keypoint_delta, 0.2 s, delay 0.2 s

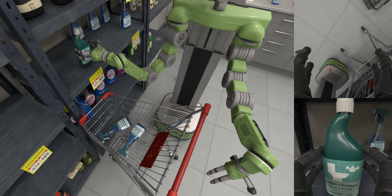R -359 522 761, -91 -2 42, 42 -2 91, 71, tips 19 -44 146, 18 43 147, -18 46 146, -18 -46 147. L 390 751 140, 0 100 0, -98 0 -18, 126, tips 18 74 147, 18 -74 147, -18 -74 147, -18 74 147. Camera 1622, 3 79 61, 100 -3 0

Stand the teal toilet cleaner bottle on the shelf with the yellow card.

R486509509506495515495497488t500523496i501468494m501461492r501538492 L501500500499500500499500500
